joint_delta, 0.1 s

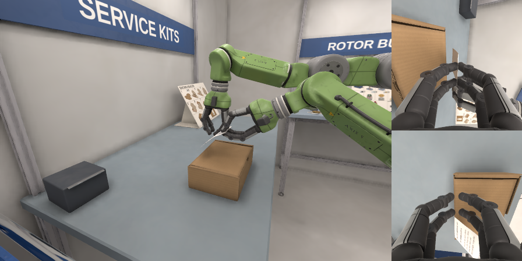R joints -21 44 33 27 136 123 -30, 662 15 996, 10 2 -99, -98 -15 -10, 7, tips 18 -12 147, 18 11 147, -18 11 147, -18 -11 147. L joints -25 -29 54 94 126 79 9, 576 94 1034, 86 13 -49, 49 7 87, 0, tips 19 7 146, 18 -4 146, -18 -5 146, -18 6 146. Torso joints 738. Base. Camera 368 593 1207, 52 -80 -31, -84 -54 -2

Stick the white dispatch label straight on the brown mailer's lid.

R497510489495501494506499i500500500m500500500r500499500 L507500499501509495497501t500487494i500517491m500518491r500479489 B492475491
